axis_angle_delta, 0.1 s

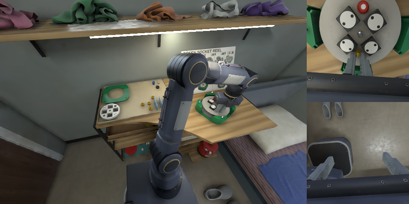R 328 -349 841, 0 0 -100, 0 -100 0, 110. L 436 365 841, 1 0 -100, 95 -32 0, 10. Base. Head 78 47. Camera -13 77 1309, 14 67 -73, 98 -20 0

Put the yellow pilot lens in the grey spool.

right position: 0.0 0.0 0.0
left position: 0.0 0.1 -0.3; rotation: 0.16 0.95 0.26 0.1; gripper: 2.5
base: 0.0 0.0 0.0
head: -0.1 0.0
